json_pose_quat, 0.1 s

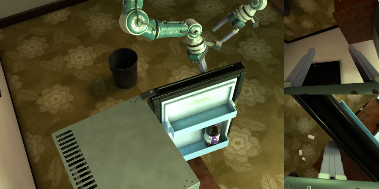R 238 -24 461, 25 19 -95, 60 -80 0, 0. L 28 166 420, -27 -60 -75, 93 -36 -4, 80. Camera 975 -575 1507, -58 22 -79, 42 91 -6
{"right": {"position": [0.238, -0.024, 0.461], "rotation": [0.052, -0.937, -0.311, -0.152], "gripper": 0.000}, "left": {"position": [0.028, 0.166, 0.420], "rotation": [0.183, 0.769, 0.534, -0.300], "gripper": 0.080}}

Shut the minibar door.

{"right": {"position": [0.285, -0.026, 0.461], "rotation": [0.047, -0.950, -0.261, -0.167]}, "left": {"position": [0.029, 0.166, 0.420], "rotation": [0.184, 0.770, 0.533, -0.300]}}
